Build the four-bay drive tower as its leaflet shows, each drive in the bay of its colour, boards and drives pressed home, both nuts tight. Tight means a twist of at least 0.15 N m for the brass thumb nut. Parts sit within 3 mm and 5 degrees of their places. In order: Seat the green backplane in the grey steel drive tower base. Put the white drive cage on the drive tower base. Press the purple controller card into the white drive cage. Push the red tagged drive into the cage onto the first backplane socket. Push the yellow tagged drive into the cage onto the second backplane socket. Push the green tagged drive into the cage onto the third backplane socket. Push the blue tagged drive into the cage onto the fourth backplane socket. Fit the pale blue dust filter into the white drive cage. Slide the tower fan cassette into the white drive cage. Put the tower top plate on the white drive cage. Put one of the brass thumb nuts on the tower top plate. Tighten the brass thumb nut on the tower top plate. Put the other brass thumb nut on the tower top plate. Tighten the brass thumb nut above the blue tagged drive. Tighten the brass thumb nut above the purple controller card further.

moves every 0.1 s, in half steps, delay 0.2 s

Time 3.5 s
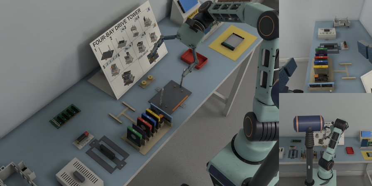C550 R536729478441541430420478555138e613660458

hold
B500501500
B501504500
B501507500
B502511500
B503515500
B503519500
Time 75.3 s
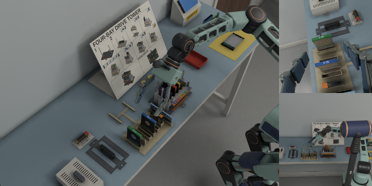C550 R517761450455571446423500564086e627713534

R460518442
R477532466
R491524490
hold
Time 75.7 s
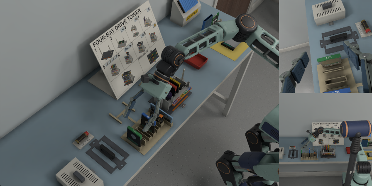C550 R508764435455571446423500564086e614714521

R501502501
hold
hold
hold
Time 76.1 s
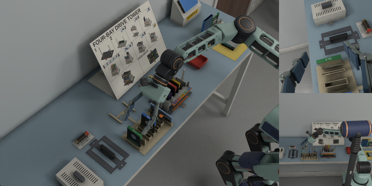C550 R507766434454571446423500564086e613715520

R500518500
R500538500
R500544500
R500536500
R500530500
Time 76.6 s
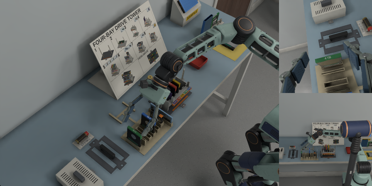C550 R507770434454571446423500564086e613717520

R500524500
R500512500
hold
hold
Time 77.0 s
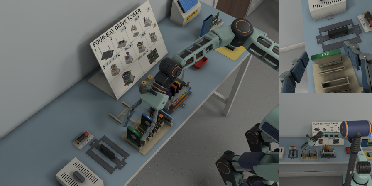C550 R507777434454571446423500564086e612720521

R500500500500502500460
R500500500500500500460
R500500500500500500460
R499500501500500500460
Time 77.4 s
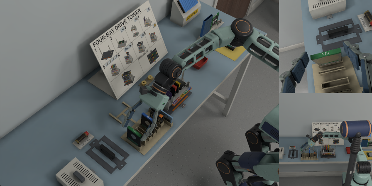C550 R507777434454570446424500565083e612720521

R500500500500500500460
R500500500500500500490
R500500500500500500490
R500500500500500500490
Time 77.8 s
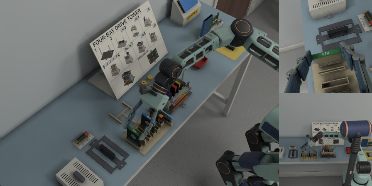C550 R507777434454570446424500564069e612720521

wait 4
R500480500
R500458500
R500432500
R500418500
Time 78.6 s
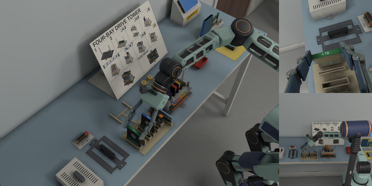C550 R507775434454570446424500564069e612719521

R500404500
R503398503
R513402518
R527416538
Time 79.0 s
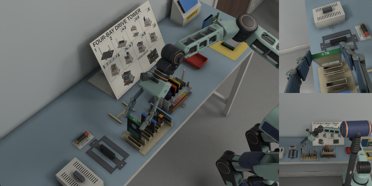C550 R507756434454571446424500564069e614712519

R540444561
R552472577
R557492583
R558498588
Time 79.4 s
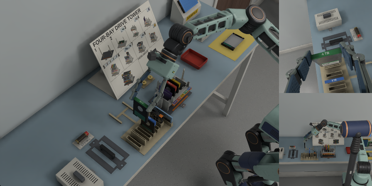C550 R514741444454571446424499565069e621704523

R557502586
R558502588
R560502589
R557502586
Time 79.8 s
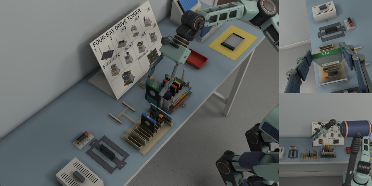C550 R526740463453570446424499565069e635705537

R557502586
R558502585
R557500586
R558504588
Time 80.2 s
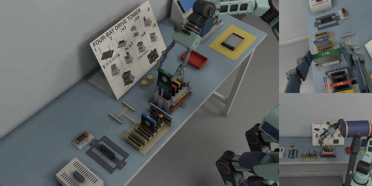C550 R539740483453570446424499565069e651709547

R552518580
R545536570
R531558545
R516572523
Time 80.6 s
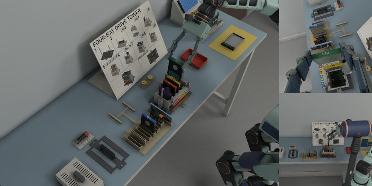C550 R551742501454570446424499565069e666714553

R504566507
R501548501
R500526500
hold
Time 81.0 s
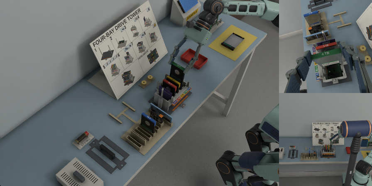C550 R554756505454570446424500564069e672722557

hold
hold
R501512499
R501524499503500500500
R501530499
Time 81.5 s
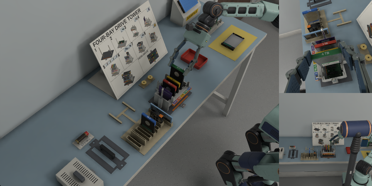C550 R554758506454571446424500564069e672723557

R501532499
R500538500
R499544501
R500538500
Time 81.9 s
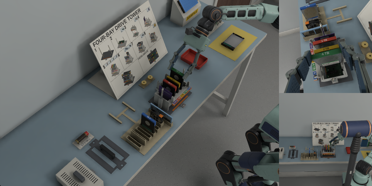C550 R554764505454571447424499564069e672726557

R501528501
R501522501
R500526500
R499528499
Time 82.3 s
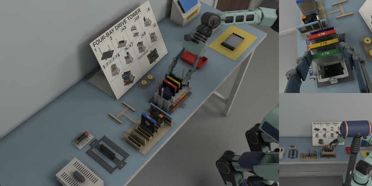C550 R554772505454571447424499564069e673730558

hold
hold
R499516499
R499506499
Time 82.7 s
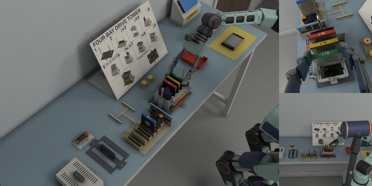C550 R554772505453570446424498565069e673731558

R499500499
R499496499
hold
hold
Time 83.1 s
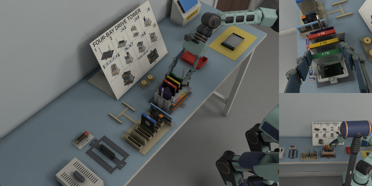C550 R554772505454571447424499565069e673730558

R500498500
R500500500500500500512
hold
R500502500
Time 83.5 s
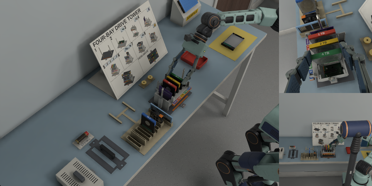C550 R554772505454571447424498565070e673729558

hold
hold
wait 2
R500480500
R499458499500500500505
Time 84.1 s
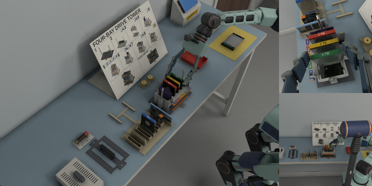C550 R554772505454571447424499565081e673729558

R491446484
R479452465
R462470440
R453492421
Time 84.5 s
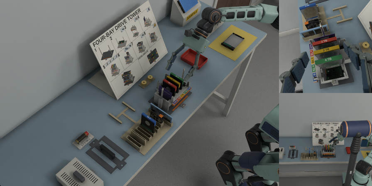C550 R552763503454571447424499565086e671725557

R446500414
R446500414499500501500
R447500416
R447500413
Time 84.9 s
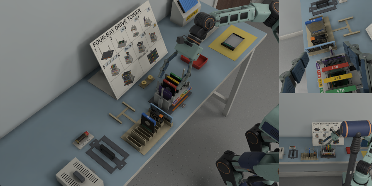C550 R542761486454571447423499564086e659719553

R446500411
R447500413
R449500417
R453506421499500499500
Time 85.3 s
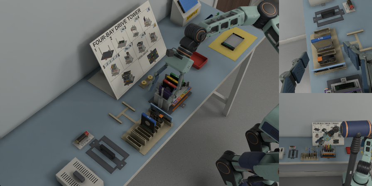C550 R531761467455571446423499564086e643715546

R466520445
R481530471499502501500
R493522493
R499508499
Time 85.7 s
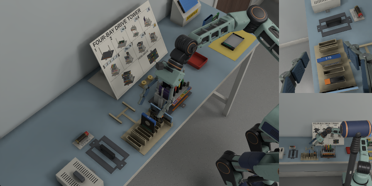C550 R522764452455571446423501564086e629714536

hold
hold
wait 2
R500518500
R500538500
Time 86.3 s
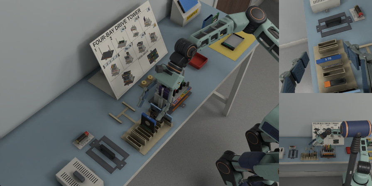C550 R521766451454571446424500565086e628715536

R500542500
R500536500
R500528500
R500522500
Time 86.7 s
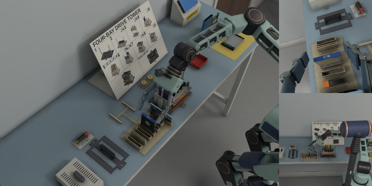C550 R521772451454571446424500565086e628717536

R500512500
hold
hold
R501500501501498501460
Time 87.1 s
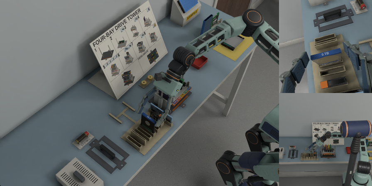C550 R521777451454571446424500565086e627719537

R501500501501498501460
R500500500500500500460
R499500499499500499460
R500500500500500500460
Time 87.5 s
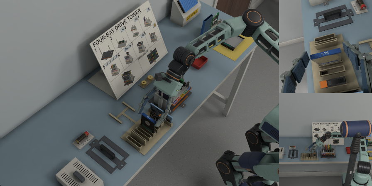C550 R522777451454571446423499564081e628719537

R500500500500500500490
R500500500500500500490
R500500500500500500490
hold
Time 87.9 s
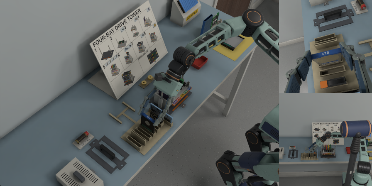C550 R521777451454571446423500564069e627719537

hold
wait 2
R500482500
R500462500
R500436500
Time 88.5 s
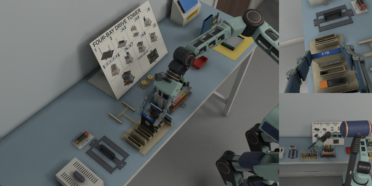C550 R522777451454571446423499564069e627719537

R500422500
R500408500
R503402503
R511404515
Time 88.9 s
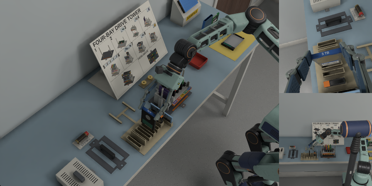C550 R521765451454571446423499564069e629714536

R521416532
R534440555
R546468574
R551488583
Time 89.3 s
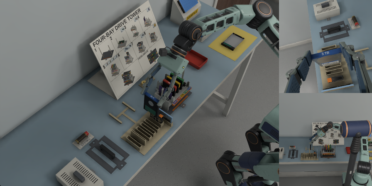C550 R524744455454571446423499564069e632706535

R553498584499500499500
R553502584
R554502586
R554500583
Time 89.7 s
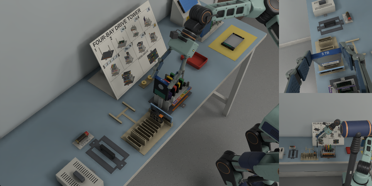C550 R534740472454570446424499565069e646707544

R553500584
R554502586
R553504584
R549520577
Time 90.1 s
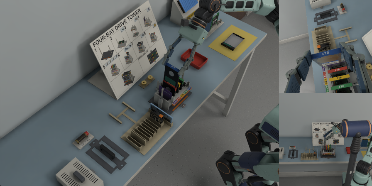C550 R546740491454570446424499565069e661712552

R541540566
R526560544
R512570519
R503564506
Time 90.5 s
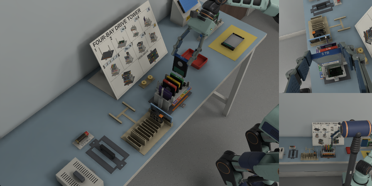C550 R557744508454570446424499565069e673718556

R500544503
R500524500
hold
R500500500
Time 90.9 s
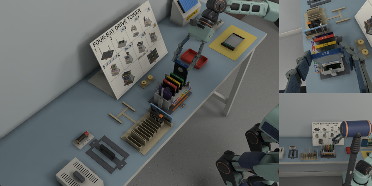C550 R558757511454571446423500564069e676725558

hold
R500502500
R501510499
R501522499501498501500
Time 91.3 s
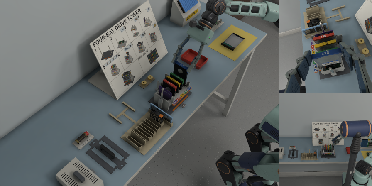C550 R558758511454571446423500564069e676726558

R501528499
R500532500
R500540500
R500542500
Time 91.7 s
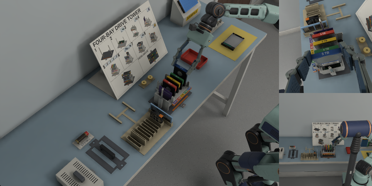C550 R558763511454571446423499564069e677728558

R500536500
R500528500
R500522500
R500526500
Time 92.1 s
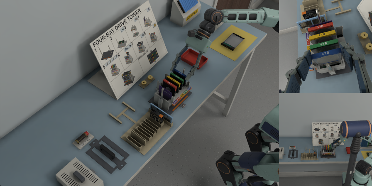C550 R558772511454571446423499564069e677732559

R500526500501500499500
hold
hold
R497516500
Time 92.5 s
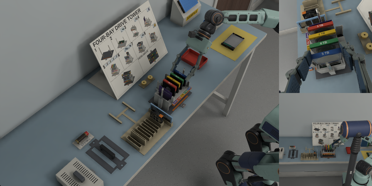C550 R558772511453570445423498564069e678733559

R497506500
R497500500
R497496500
hold
hold
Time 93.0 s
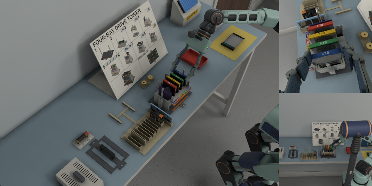C550 R558772511454571446423499564069e677733559

R499498501
R499500501500500500512
hold
hold
hold
